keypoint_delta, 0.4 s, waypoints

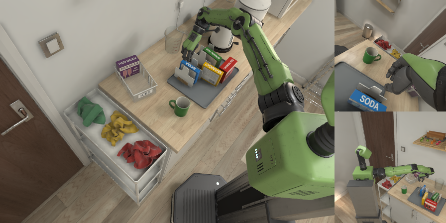R 202 836 851, 0 100 0, -63 0 -77, 16, tips 15 32 124, 23 62 125, 6 62 125, -10 40 66. Base. Camera 1049, 9 85 51, 100 -10 0

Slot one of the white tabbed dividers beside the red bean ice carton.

R499585501498500496503500503t500500500i500500500m500500500r500500500 B500500500
